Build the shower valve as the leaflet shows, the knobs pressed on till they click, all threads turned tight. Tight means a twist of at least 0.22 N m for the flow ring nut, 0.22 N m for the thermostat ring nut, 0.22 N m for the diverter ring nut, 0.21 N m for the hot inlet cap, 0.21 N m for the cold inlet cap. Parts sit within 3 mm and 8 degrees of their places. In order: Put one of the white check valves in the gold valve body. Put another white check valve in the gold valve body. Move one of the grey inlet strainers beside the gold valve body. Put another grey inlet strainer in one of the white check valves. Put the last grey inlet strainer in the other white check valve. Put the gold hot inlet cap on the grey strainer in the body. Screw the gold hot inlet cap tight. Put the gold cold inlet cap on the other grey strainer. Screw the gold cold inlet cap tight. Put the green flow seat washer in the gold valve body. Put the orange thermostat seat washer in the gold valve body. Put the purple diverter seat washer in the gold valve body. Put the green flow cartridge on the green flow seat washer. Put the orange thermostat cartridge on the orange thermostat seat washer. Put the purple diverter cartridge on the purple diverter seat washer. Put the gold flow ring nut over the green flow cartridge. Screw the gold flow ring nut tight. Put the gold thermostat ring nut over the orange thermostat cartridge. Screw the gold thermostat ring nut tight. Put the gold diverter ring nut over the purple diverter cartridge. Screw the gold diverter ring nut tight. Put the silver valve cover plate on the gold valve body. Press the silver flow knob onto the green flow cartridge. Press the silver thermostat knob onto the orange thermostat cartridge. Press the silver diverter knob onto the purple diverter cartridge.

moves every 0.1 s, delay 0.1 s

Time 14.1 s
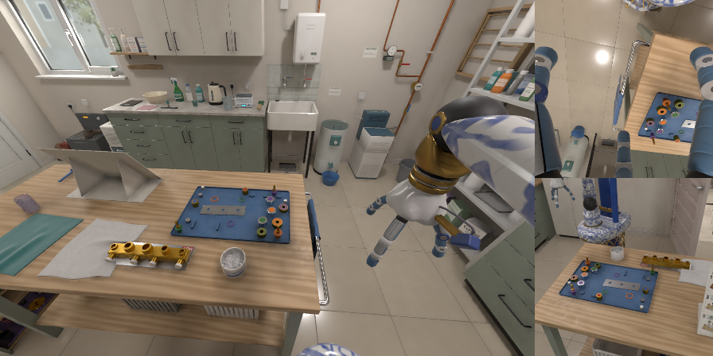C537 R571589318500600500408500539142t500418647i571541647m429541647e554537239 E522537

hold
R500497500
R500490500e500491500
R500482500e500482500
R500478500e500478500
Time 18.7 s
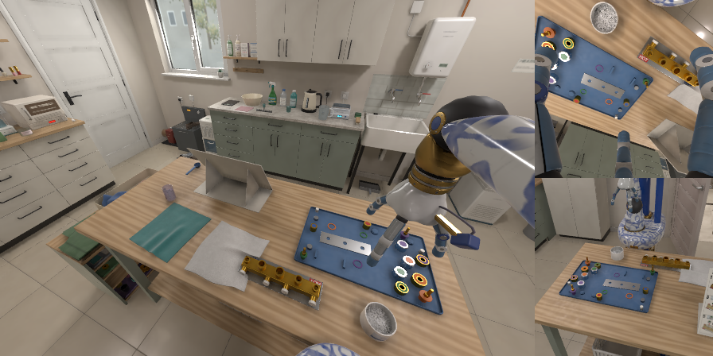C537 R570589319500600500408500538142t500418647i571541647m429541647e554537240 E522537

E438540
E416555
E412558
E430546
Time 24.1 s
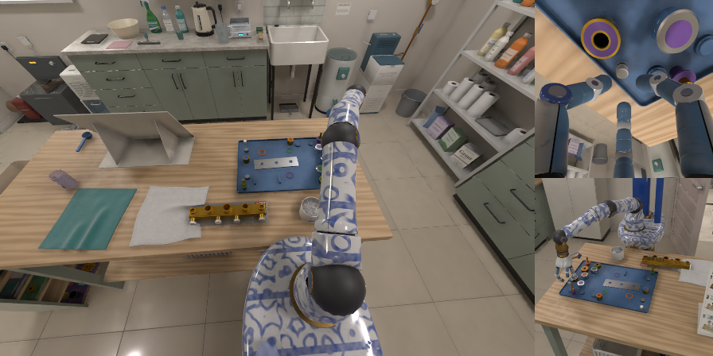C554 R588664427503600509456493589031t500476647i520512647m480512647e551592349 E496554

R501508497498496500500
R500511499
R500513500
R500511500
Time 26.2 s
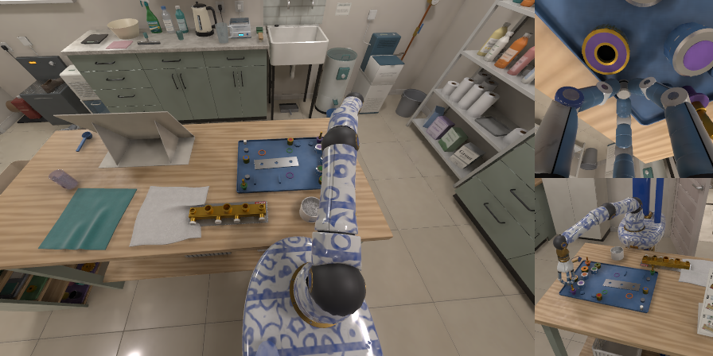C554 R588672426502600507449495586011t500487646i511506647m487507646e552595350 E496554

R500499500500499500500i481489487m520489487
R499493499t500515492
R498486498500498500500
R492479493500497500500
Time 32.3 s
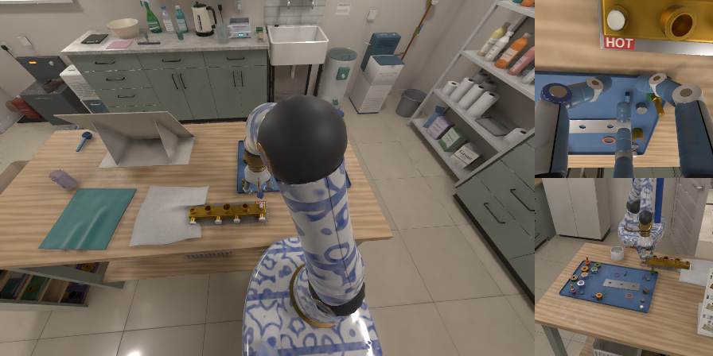C554 R493659364497599511408493537031t500476647i520512647m480512647e510542298 E496554

R487501561505496502500i501500500e484522533
R487501561505496502500
R486501560506496502500
R486501561506496502500
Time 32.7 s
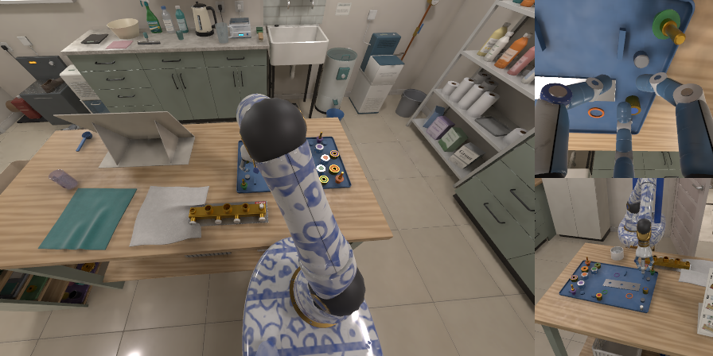C554 R488659388494599516406489532032t500476647i521512647m480512647e505550310 E496554

R486501561506496501500
R486502561506496501500
R486504561506496502500
R487505559506497502500e498547535
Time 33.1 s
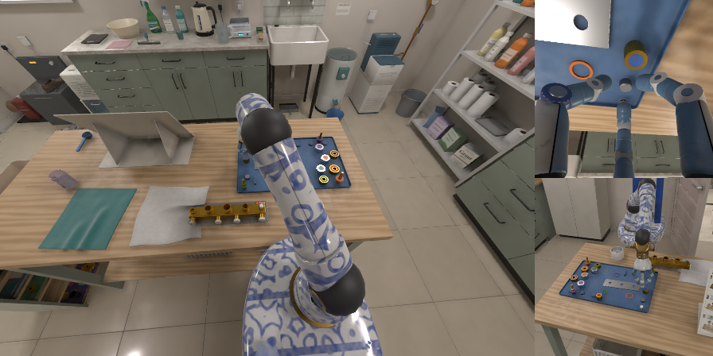C554 R481660419492597523404486524032t500476647i521512647m479512647e502570330 E496554

R489506550505497502500
R491508539505497501500
R494509526504498501500
R497510514
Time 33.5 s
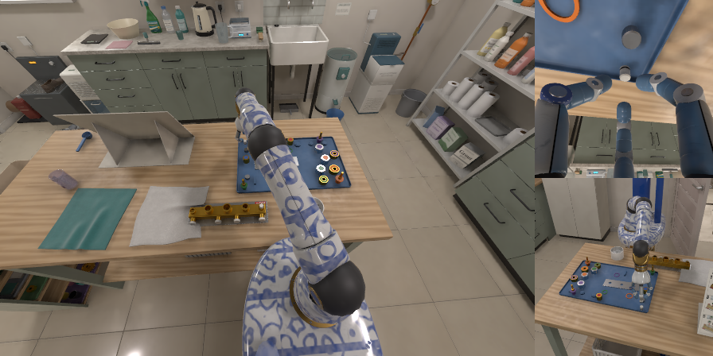C554 R477663436490596527403485520032t500476647i521512647m479512647e503589341 E496554

R498506506
hold
hold
hold
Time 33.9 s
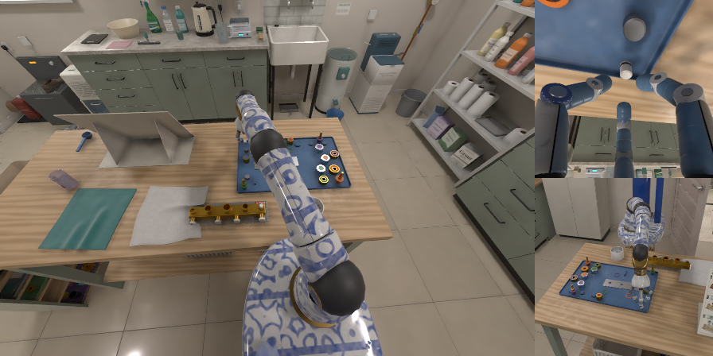C554 R477665438490595528403484520032t500476647i521512647m479512647e504592342 E496554

hold
R500505500501496499500
R499510500501492498500
R499513500501493498500
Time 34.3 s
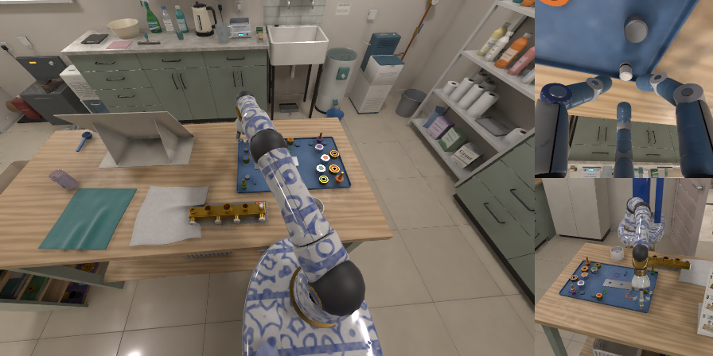C554 R477666438489595529402485515032t500476647i521512647m479512647e504592342 E496554

R500513500501495498500
R500511500
R500507500500499500500
R500505500
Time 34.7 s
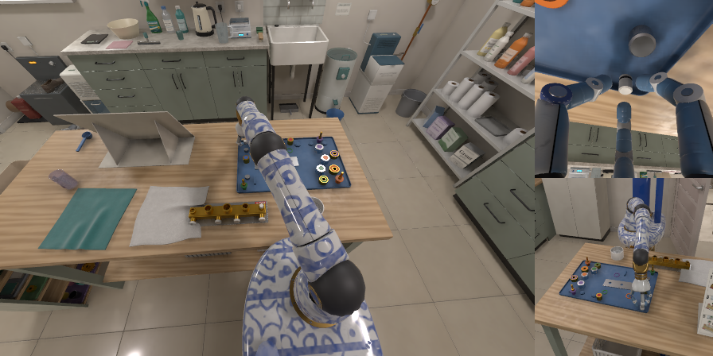C554 R477672438490595529401487509032t500476647i521512647m479512647e503594343 E496554

R500504500
hold
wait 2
Rt500505500i495498500m504497500
hold
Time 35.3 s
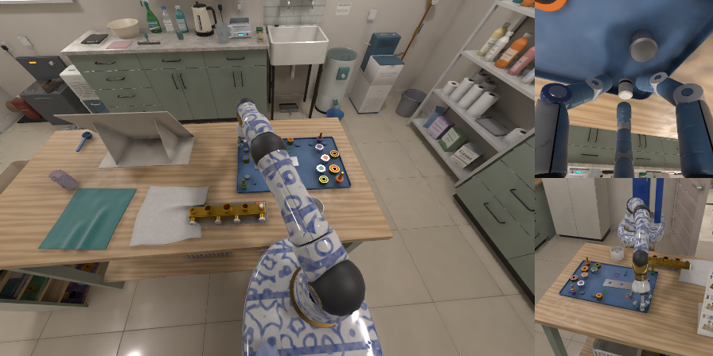C554 R477673438489595529401486509031t500477647i521512647m480512647e504595343 E496554

R500500500500499500500t500506500i495497500m504497500
Rt500505500i495497500m504498500
Rt500505500i495497500m504498500
R500500499500499500500t500505500i495497500m505498500
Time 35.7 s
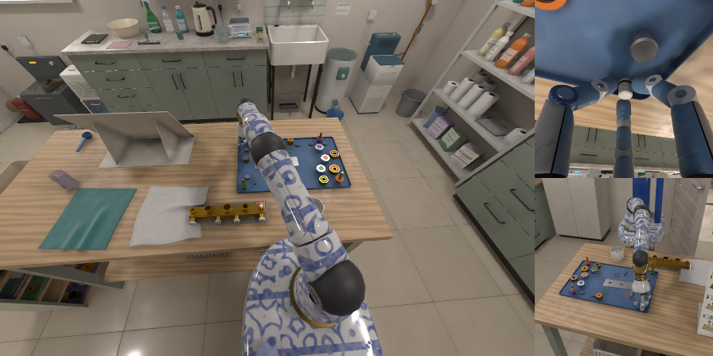C554 R476673438489595529401486508018t500484647i515509647m484509647e504595343 E496554

Rt500505500i495497500m505497500
R500500500t500503498i496497498m504498498
R500500500501499499500t500509495i488493493m511493493
Rt500514492i481489487m518489488
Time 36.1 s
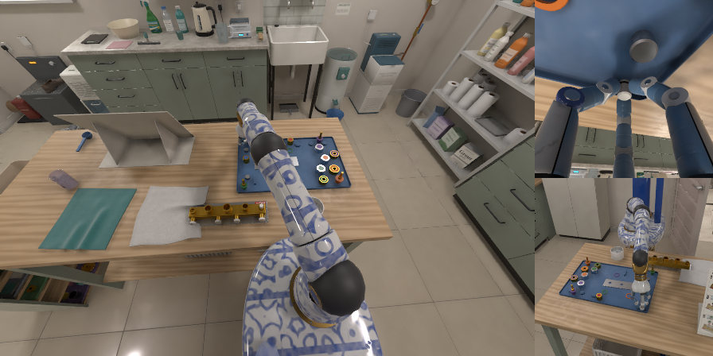C554 R476673438489595529401486507013t500486647i512507648m487508648e504595343 E496554

R500500500t500516491i480488486m519489487
R500499500m519490488
R500494499
R499486497500501500500
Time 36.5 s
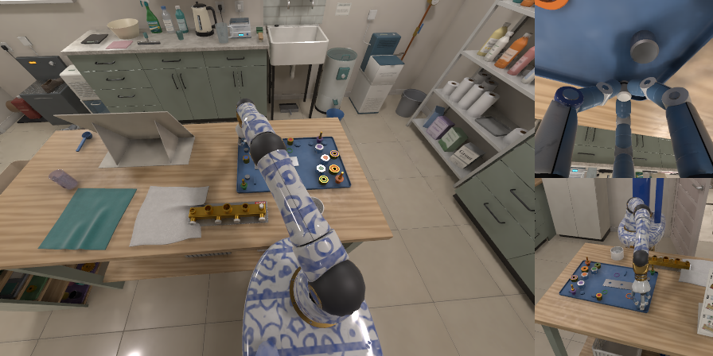C554 R476673437490595529401487506010t500488646i511507646m488507646e503594342 E496554

R496479490499502500500
R492475481499503500500
R485476466500505500500
R480479453500506500500
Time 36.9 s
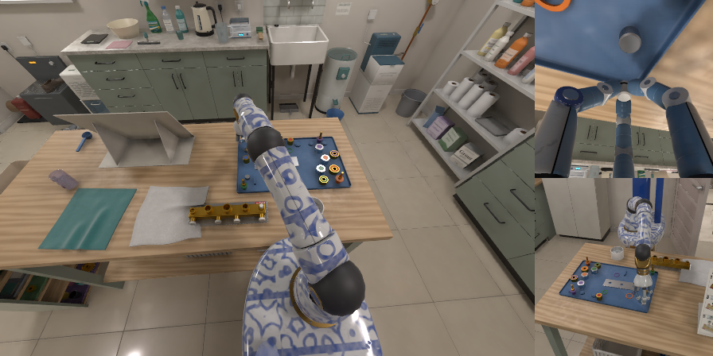C554 R474665433490595529401487509010t500488646i511507646m488507646e501586338 E496554

R478484446499506499500e479460458
R477490445499506499500e479468457
R476493445499506499500e482473458
R477495444499505499500e485477459
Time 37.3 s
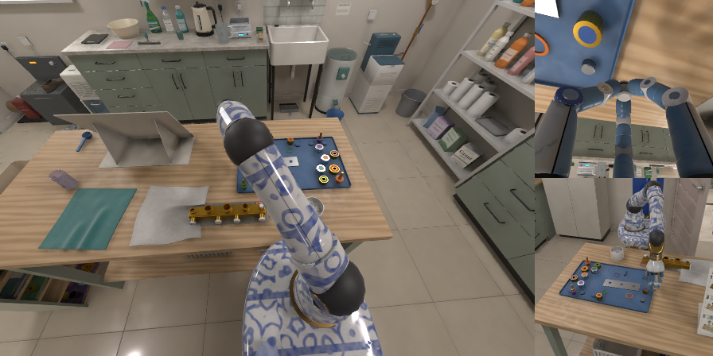C554 R464658408493595531403486519010t500488646i511507646m488507646e491564316 E496554

R477497444499505500500e487481459
R476498444499506500500
R476498444499506499500
R477498444499506499500
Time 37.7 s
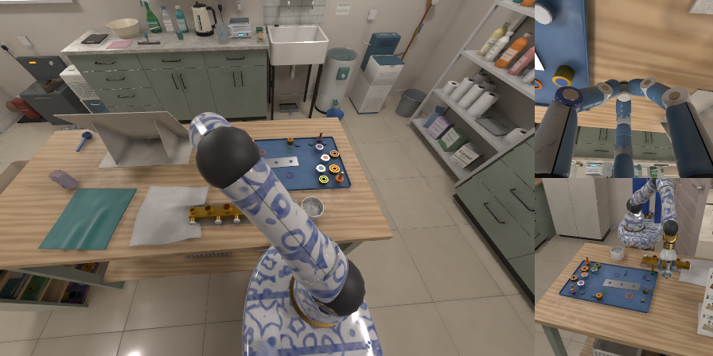C554 R453656383495595531405486527010t500488646i511507646m488507646e486556298 E496554

R476499445499506499500
R476500445499506499500
R476500444500506500500
R478500446500506500500e493499461
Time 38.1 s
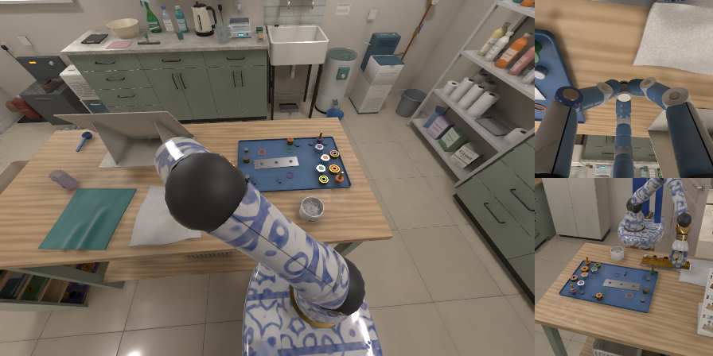C554 R442656359498595531407486535010t500488646i511507646m488507646e484553280 E496554

R481499454499505500500e493502467
R484500464499504500500e496502476
R490500476
R494500484500501499500
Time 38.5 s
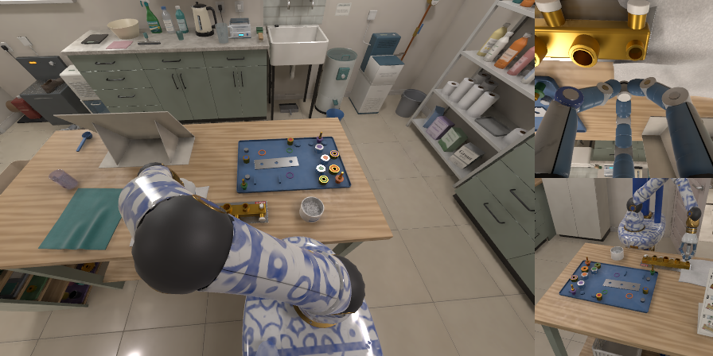C554 R434656340499595531410486542010t500488646i511507646m488507646e482554269 E496554

R497500492500501500500
hold
Ri481487486m518491489
hold
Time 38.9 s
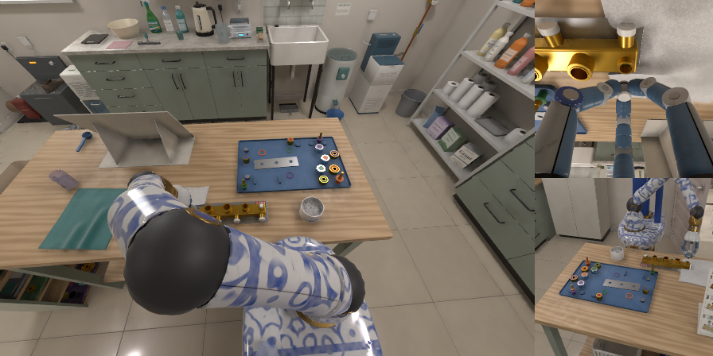C554 R433656337500595531411486543010t500488646i511507646m488507646e482554267 E496554

R500500500499500500500
R500503502493500501500
R500506503488500502500
R500509503488500502500
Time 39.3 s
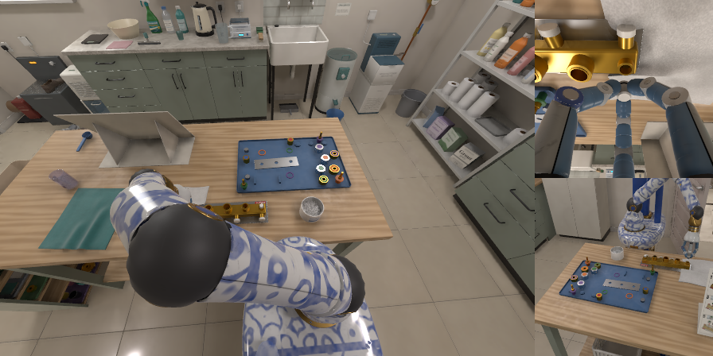C554 R433657337499597524411488544010t500488646i511506646m488507646e482554273 E496554

R500512501491500501500
R500511501495500501500
R501508501
R501506500
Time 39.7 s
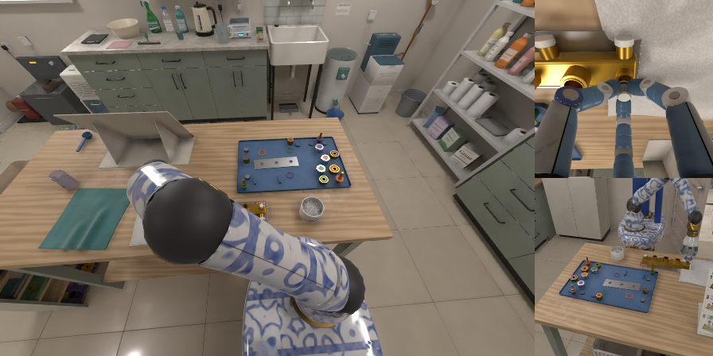C554 R433662337497599514411492545010t500488646i511506646m488507646e481556279 E496554

R500505500
R500504500
hold
R501501500
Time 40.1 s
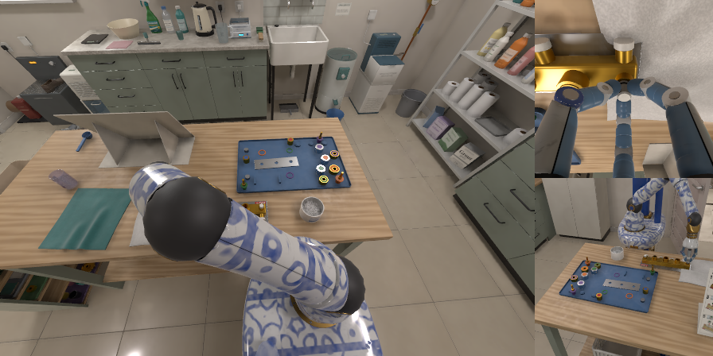C554 R433664337497599514411491545010t500488646i511506646m488507646e480556279 E496554

hold
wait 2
Rt500508496i489493494m509495495
R500500500500501500500t500499500i499500500m501500500
R500500500500502500500i501500500m499500500
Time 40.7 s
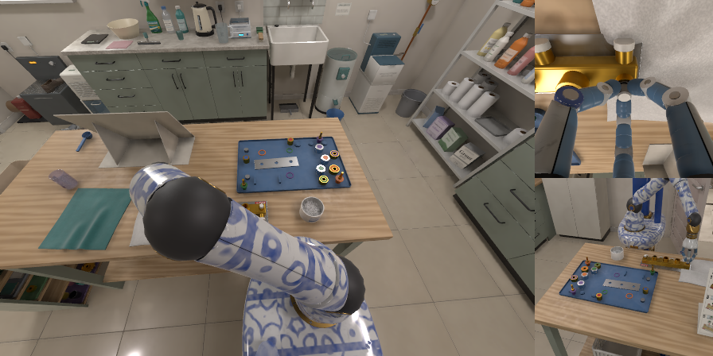C554 R433664338497599514411491545011t500487646i512507647m488507646e480556279 E496554

R501499500500502500500t500499500i501500500m499501500
R501493500t500498499i501501499m499501499
R500486500i502501499m498501499
R501477501500501500500t500491500i508505499m493504500
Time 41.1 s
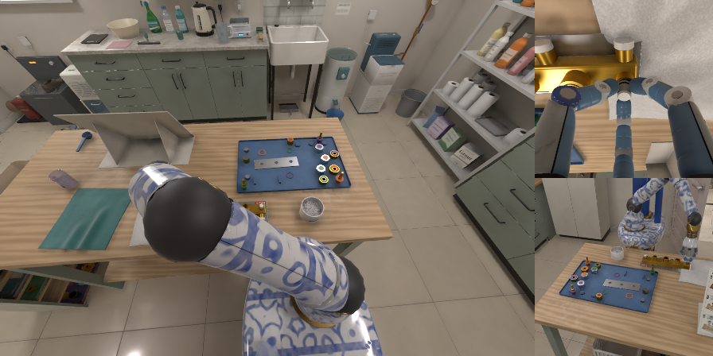C554 R433662337497599514412491547016t500485646i514508647m486508646e480556279 E496554

R505471505499503500500t500490501i509505500m492505501
R519476518498508501500
R534485533497513501500e512493514
R542493540496515501500e509497519
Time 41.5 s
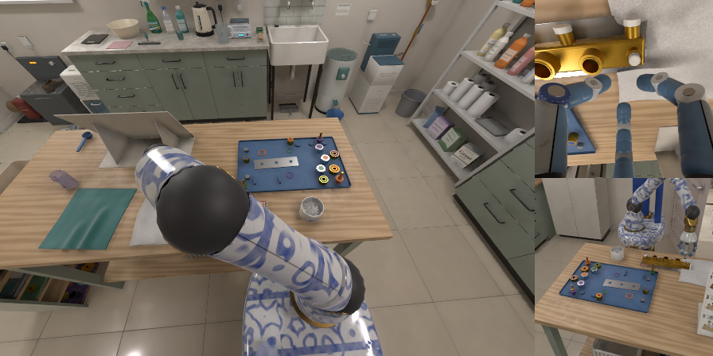C554 R439652343497599512417491555034t500475647i522513646m479513646e486551280 E496554

R543497540496515501500
R543499540497515500500
R544501540497515500500
R544503540497515500500
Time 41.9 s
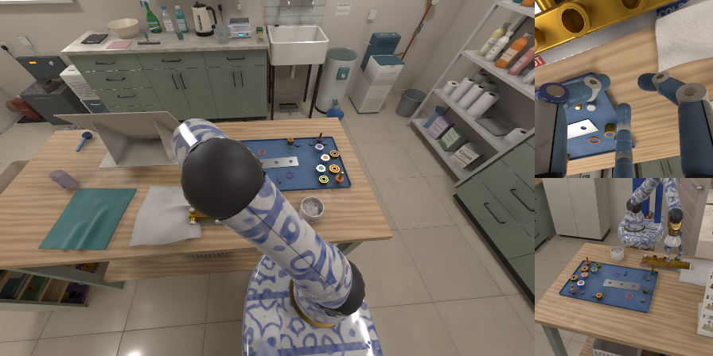C554 R461651363498600506434494575036t500475647i523513646m478513646e490551292 E496554

R543505540497515500500
R541510539497516499500e499515531
R538516536497515499500e498519531
R525524524498511500500e497518525
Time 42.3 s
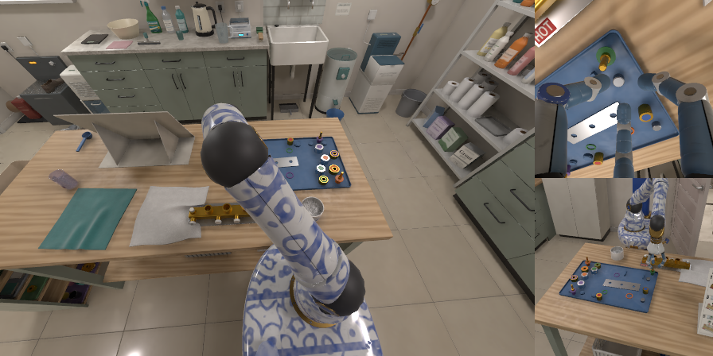C554 R478654378500600501451499587036t500475647i523513646m478513646e491555303 E496554

R513529511499507500500
R504524503
R501516500501501500500
R500508499
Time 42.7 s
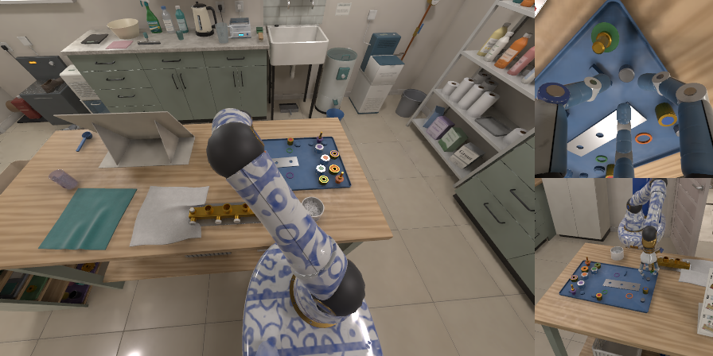C554 R483665382500600499459501591036t500475647i523513646m478513646e490562312 E496554

hold
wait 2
R500500500
R500501500
R500505500500503500500
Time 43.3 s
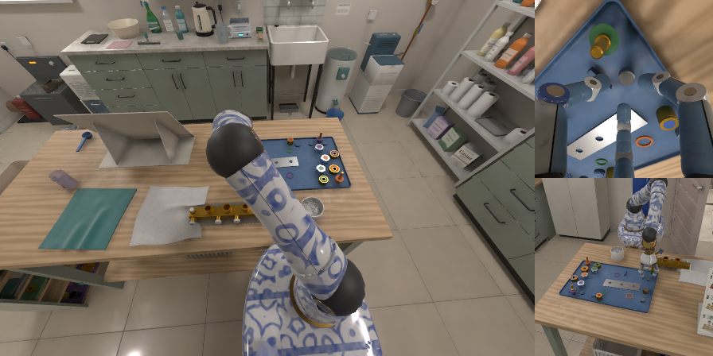C554 R483666382500600500460500591036t500475647i523513646m478513646e489563312 E496554

R500509500500506500500
R499512500500505500500
R499513501500504500500
R500511501
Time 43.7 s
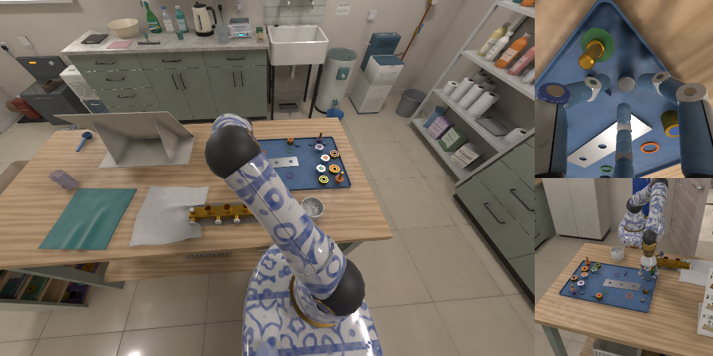C554 R483672382500600500467500594036t500475647i523513646m478513646e488566314 E496554

R500508500
R500505499
R501504499
R501502500
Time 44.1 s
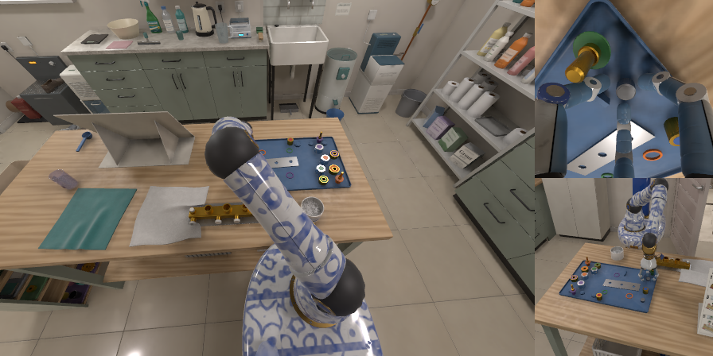C554 R483675382500600500467500594036t500475647i523513646m478513646e487567315 E496554

hold
hold
R500500500500499500500t500503500i498499500m502499500
Rt500505500i496498500m504498500
R500499500500498500500t500505500
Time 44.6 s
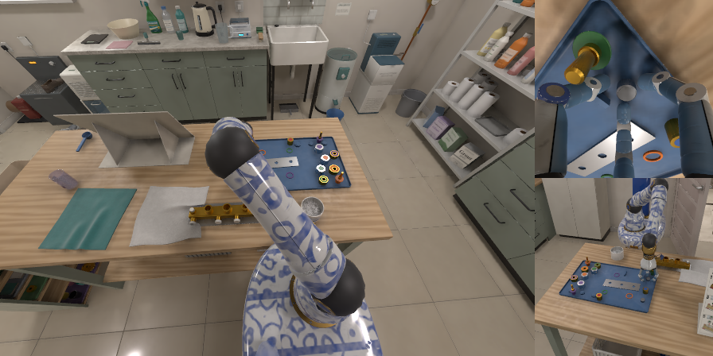C554 R483675382500600500466500594035t500475647i522513646m478513646e487567315 E496554

R500499500500498500500t500505500i496498500m504497500
R500500500500498500500t500505500i496498500m504497500
R500500500500498500500t500505500i496498500m504497500
R500500500500498500500t500505500i496498500m504498500
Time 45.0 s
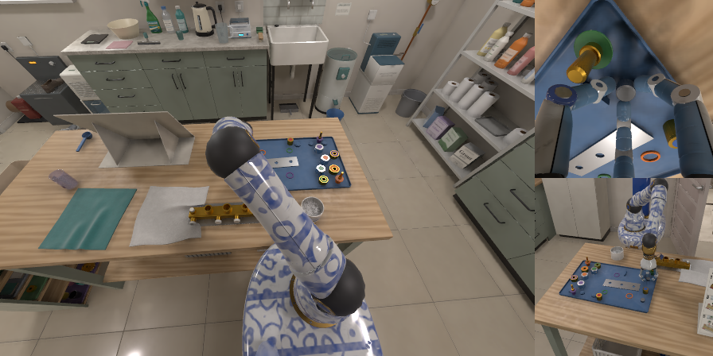C554 R483675382500600500463500593022t500483647i517510647m483509647e488567315 E496554

R500498500500498500500t500503500i496497500m505498500
R500493500500497500500t500505497i493496496m507496496
R500487499500495500500t500511494i486491491m515491491
R501477497500492500500t500516491i480488487m520488487
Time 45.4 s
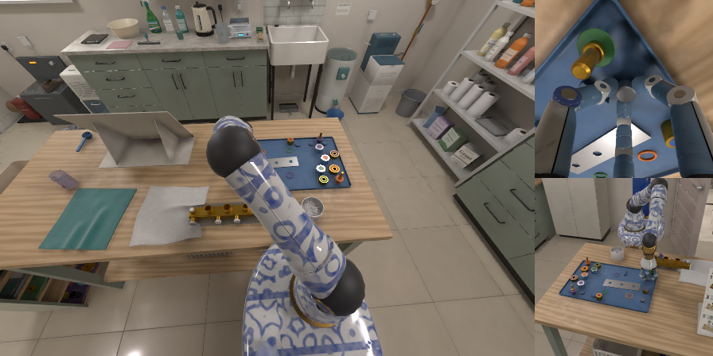C554 R483673382500600500459500591017t500485647i515509647m485508647e489565314 E496554

R503469494500489500500i481489488m519489488e508482487
R507462484500486500500e513474478
R512460471500482500500e520466470
R517468460499481500500i482489489
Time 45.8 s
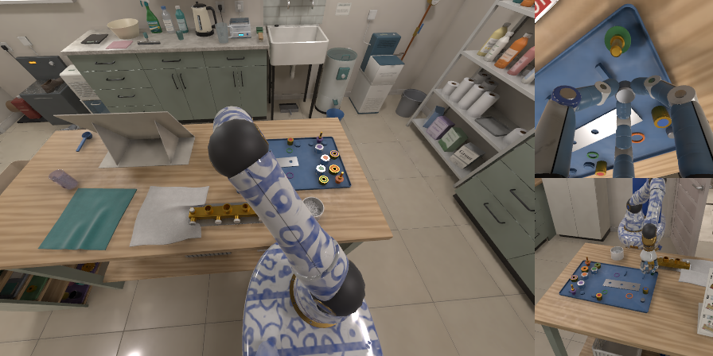C554 R484660379500600501446499584016t500486646i515509646m486508646e493557308 E496554

R519481452499481499500
R520491448499480499500
R521497448499481499500
R519502456499484499500
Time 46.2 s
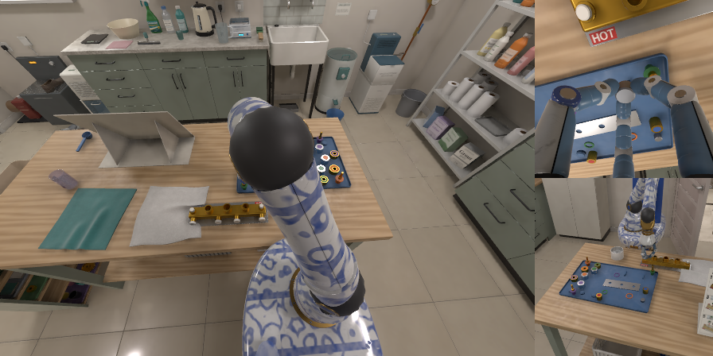C554 R492651359499600501423499564016t500486646i515509646m486508646e506542293 E496554

R514505466499487499500
R508508478499491499500
R505509487499494499500
hold
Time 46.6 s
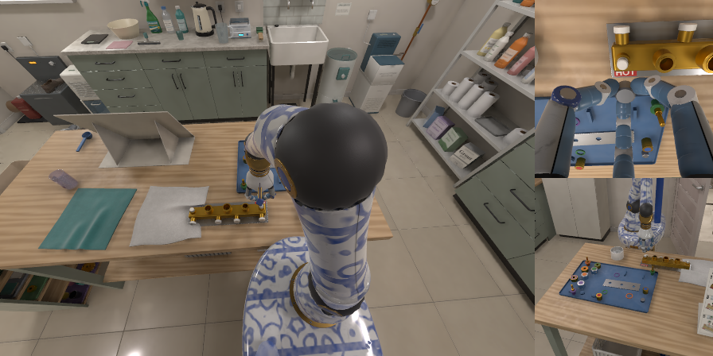C554 R498653343500600500411499546016t500486646i515509646m486508646e517536285 E496554

hold
R500500499
hold
R500501500
R501504499
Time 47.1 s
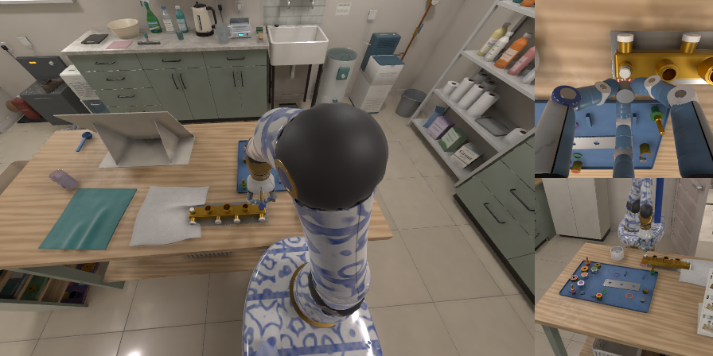C554 R499654342500600500411500545016t500486646i515509646m486508646e517536285 E496554

R501507498
R501512498
R501515499
R500512500
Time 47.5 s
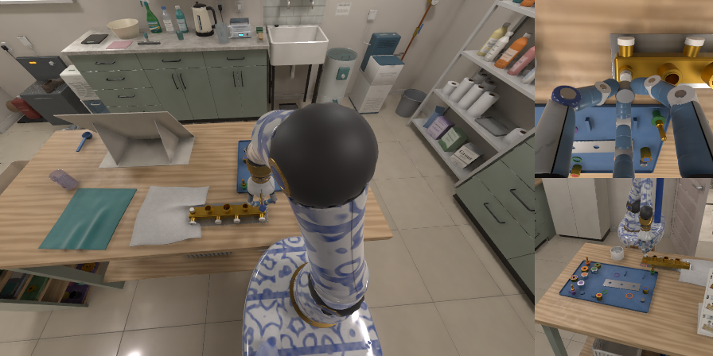C554 R499658341500600500411500545016t500486646i515509646m486508646e515537286 E496554

R500509500
R501507500
R500506500
R500505499
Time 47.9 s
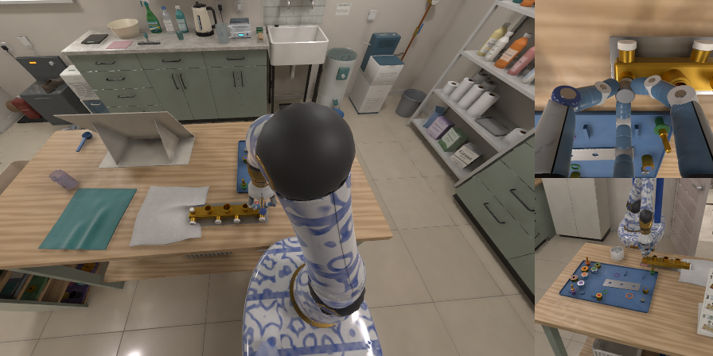C554 R499663341500600500411500545016t500486646i515509646m486508646e511539289 E496554

R500506500
R500505500e494503501
hold
R500501500
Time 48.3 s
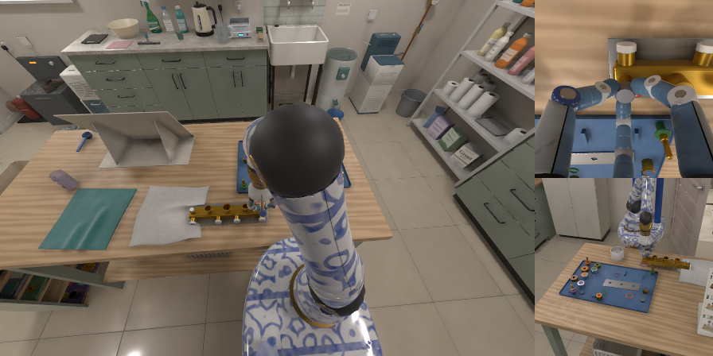C554 R499665341500600500411500545016t500486646i515509646m486508646e510540290 E496554

hold
hold
R501501500500499500500t500513493i484490491m517491490
Rt500506497i492495496m508496496
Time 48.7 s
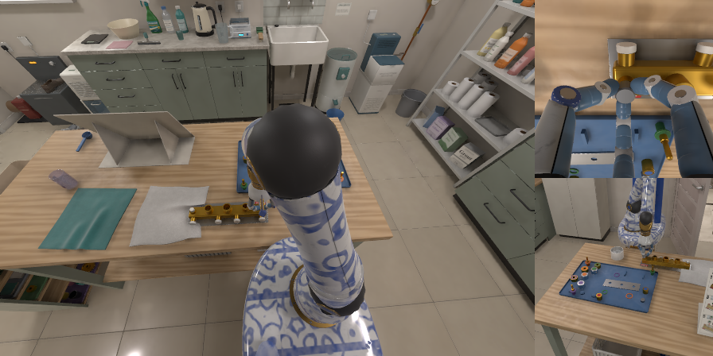C554 R499665341500600500411500545016t500486646i515509646m486508646e510540290 E496554

R500501500500498500500t500499500i500499500m500499500
R500500500i501500500m499500500
R500495500500499500500t500498500i501501500m499501500
R500489501t500498500i501501500m499501500
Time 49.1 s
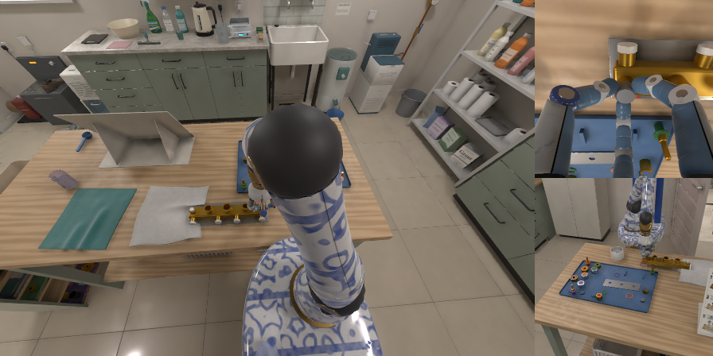C554 R499665341500600500410500543019t500484646i516509646m485508646e510540290 E496554

R499485507500499500500t500496500i503502500m497502500
R496486517500499500500t500492500i506504500m494504500
R492492533501498500500i505503500
R488497547502496501500t500495500
